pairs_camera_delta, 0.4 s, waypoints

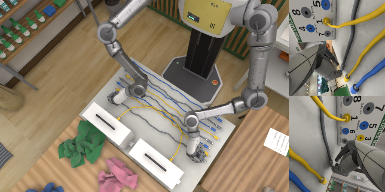R -202 0 1330, -60 -22 77, -59 77 -24, 9, tips 16 33 134, 16 69 136, 7 47 80, -11 44 71. L 313 340 1158, 69 64 34, 60 -76 24, 9, tips 16 -33 134, 16 -68 136, 7 -47 80, -11 -44 71. Base. Camera 1252, -8 -35 -93

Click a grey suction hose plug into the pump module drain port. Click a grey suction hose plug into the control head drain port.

R: position x=+2 y=+6 z=+17 rotation rx=+0.9 ry=-0.8 rz=-0.1 grip=+1 thumb thumb_x=+0 thumb_y=+0 thumb_z=+0 index index_x=+0 index_y=+0 index_z=+0 middle middle_x=+0 middle_y=+0 middle_z=+0 ring ring_x=+0 ring_y=+0 ring_z=-1 | L: position x=+2 y=+6 z=+16 rotation rx=-0.6 ry=+0.9 rz=-0.3 grip=-1 thumb thumb_x=+0 thumb_y=+0 thumb_z=+0 index index_x=+0 index_y=+0 index_z=+0 middle middle_x=+0 middle_y=+1 middle_z=+0 ring ring_x=+0 ring_y=+0 ring_z=+0 | base forward=+0 left=+0 turn_left=+0.0
